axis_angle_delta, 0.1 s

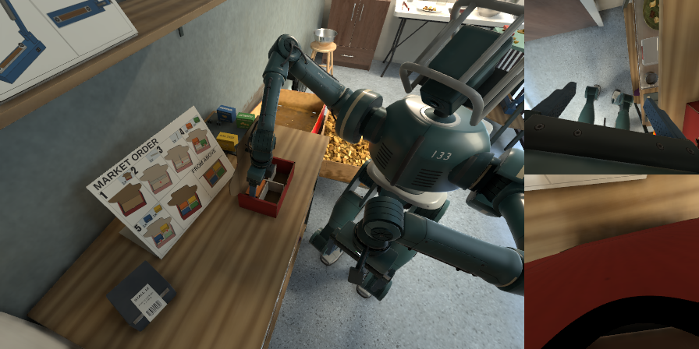R 407 -342 73, 4 -11 -99, -91 -42 1, 84. L 478 53 168, 0 0 -100, 0 -100 0, 110. Base. Camera 793 79 752, -47 -48 -74, -71 70 -1

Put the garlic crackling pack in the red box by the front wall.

right position: -0.2 0.0 3.4; rotation: 0.09 -0.23 0.97 0.5
left position: 0.0 0.0 0.0
base: 0.0 0.0 0.0
